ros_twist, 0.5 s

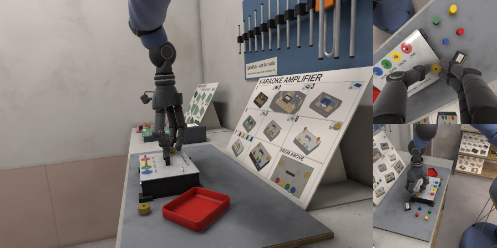R 676 9 85, 0 0 -100, 81 58 0, 17, tips 0 -21 177, 15 19 179, -15 19 178. Base. Camera 419 -614 252, 45 88 -16, 88 -46 -7

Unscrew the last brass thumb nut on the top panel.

twist: {linear: {x: 0.000, y: 0.000, z: 0.000}, angular: {x: 0.00, y: 0.00, z: -0.31}}
gripper: {position: 0.000}
thumb: {thumb_x: 0.000, thumb_y: 0.011, thumb_z: -0.004}
index: {index_x: 0.000, index_y: -0.008, index_z: -0.004}
middle: {middle_x: 0.000, middle_y: -0.010, middle_z: -0.003}
cmd_vel: {linear: {x: 0.000, y: 0.000}, angular: {z: 0.000}}
